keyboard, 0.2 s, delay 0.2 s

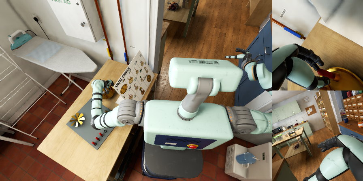R 535 570 617, -52 37 77, 82 -3 57, 81, tips 13 -10 103, 18 89 104, 3 90 105. L -284 944 670, -6 99 11, -48 7 -88, 24, tips 13 -21 105, 20 -58 106, 5 -58 105. Base. Camera 1871, -5 83 55, 100 6 0

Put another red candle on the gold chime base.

L> a4 r39 s13 k2 e4 j1
